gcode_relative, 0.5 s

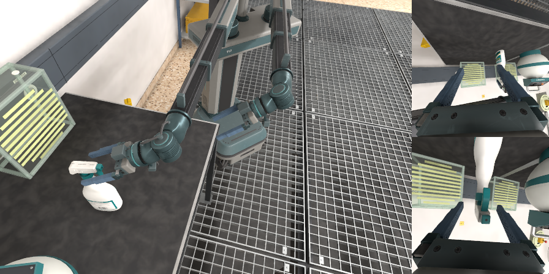R 558 -975 1074, -41 -84 -35, 90 -44 0, 80. L 575 -550 1029, -34 -76 -55, 91 -41 0, 80. Camera 1017 -892 1662, -52 35 -78, 51 86 3

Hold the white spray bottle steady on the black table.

T1 G91 G1 X-12.6 Y-25.2 Z-0.4 A0.2 B0.0 C-0.1 S40.0
T2 G91 G1 X-0.1 Y-0.1 Z0.0
